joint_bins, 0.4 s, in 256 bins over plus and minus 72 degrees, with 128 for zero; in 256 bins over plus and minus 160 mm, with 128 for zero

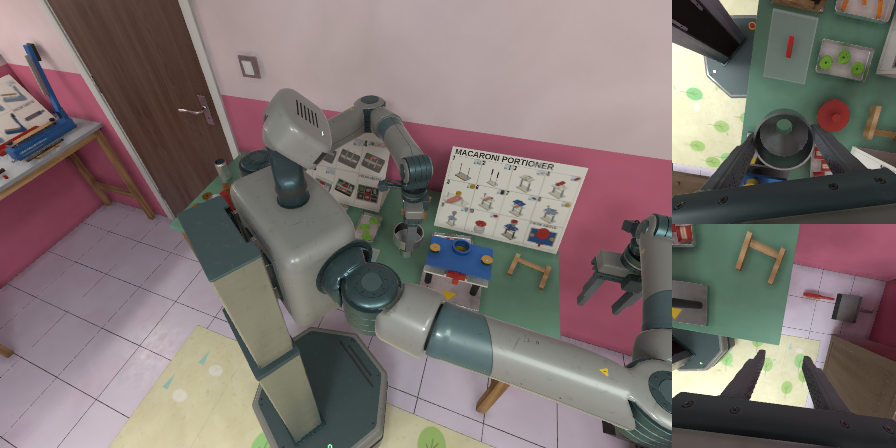R joints 92 64 -86 93 -89 94 -6, 609 -468 197, 0 0 -100, 57 -82 0, 63. L joints 90 14 -87 127 91 -93 -105, 409 -4 172, 0 0 -100, 61 79 0, 91. Torso joints 702. Base. Camera -127 -495 987, 34 60 -73, 83 -56 -7

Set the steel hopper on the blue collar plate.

128 128 128 128 128 128 128 126 141 122 138 113 144 122 122 161 128 128 128 128
